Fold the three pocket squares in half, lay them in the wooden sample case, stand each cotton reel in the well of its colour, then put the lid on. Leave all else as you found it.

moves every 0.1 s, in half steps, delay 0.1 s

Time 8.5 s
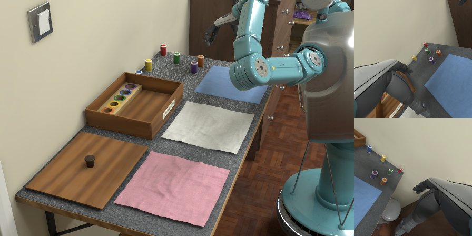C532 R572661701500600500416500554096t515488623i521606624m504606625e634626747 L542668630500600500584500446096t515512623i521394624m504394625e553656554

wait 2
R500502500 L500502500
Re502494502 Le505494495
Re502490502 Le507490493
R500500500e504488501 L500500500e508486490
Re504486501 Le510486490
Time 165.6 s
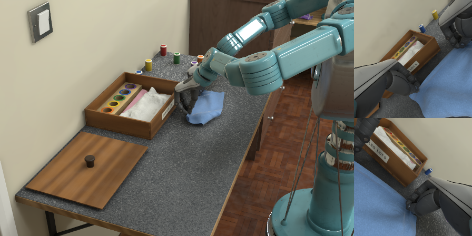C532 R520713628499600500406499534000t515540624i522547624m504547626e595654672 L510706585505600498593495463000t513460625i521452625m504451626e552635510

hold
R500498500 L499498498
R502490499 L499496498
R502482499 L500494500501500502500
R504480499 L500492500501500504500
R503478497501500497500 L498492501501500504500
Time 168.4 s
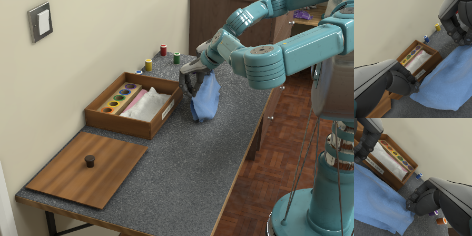C532 R528689627500600500407500537000t515540624i522547624m504547626e593646679 L514689586500600500593500463000t513460625i521452625m504451626e553628506

R513470506 L510470509
R514470508 L511468511
R514468514 L512468515
R515466516 L513468516
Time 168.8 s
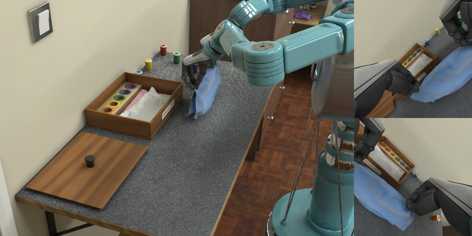C532 R531683629500600501407500537000t515540624i522547624m504547626e593643681 L516682588500600500593500463000t513460625i521452625m504451626e552626507

R517468517 L514468518
R518468519 L516468519
R519470521 L517470521e489482517
R518470523 L518474523
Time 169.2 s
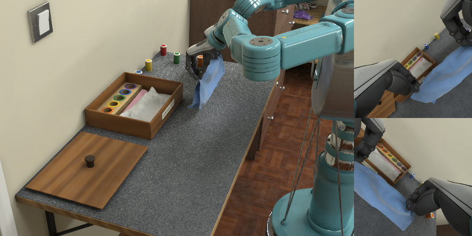C532 R535676633500600501407500537000t515540624i522547624m504547626e594641686 L519675592500600500593500463000t513460625i521452625m504451626e550623509

R518472523e507484528 L516476524
R518476523e506474532 L516478524
R518482523e509470533 L516482524
R517484526e510474531 L517484526
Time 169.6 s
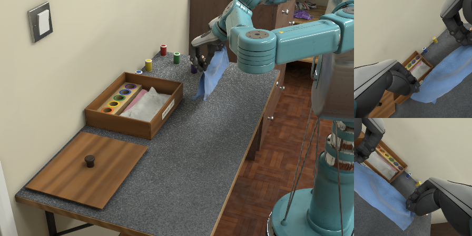C532 R538671638500600501407500537000t515540624i522547624m504547626e595636692 L523671597500600500593500463000t513460625i521452625m504451626e548621514

R517486526e513488527 L517486526
R515488526499500498500 L515488526
R513488527 L513488527
R515488526 L513490527
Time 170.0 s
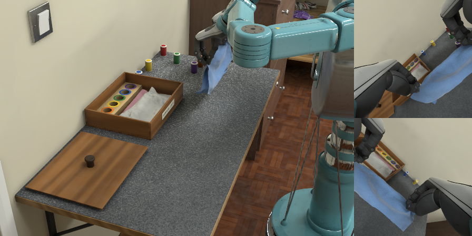C532 R542668643501600500407500537000t515540624i522547624m504547626e598634698 L526668603500600500593500463000t513460625i521452625m504451626e545620520

R515490526 L512492525
R513492527 L512492525
R511494528 L512494525
R510494526 L510494526
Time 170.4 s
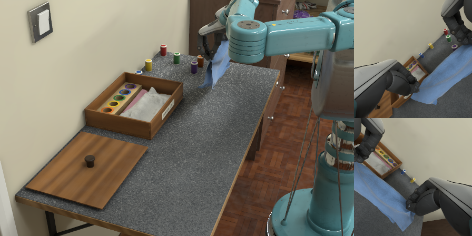C532 R544666649501600500407500537000t515540624i522547624m504547626e602634703 L529666609500600500593500463000t513460625i521452625m504451626e543619526

R510496524 L509496522
R511496522 L511496522
R509498522 L510498520
R507498519 L507500519
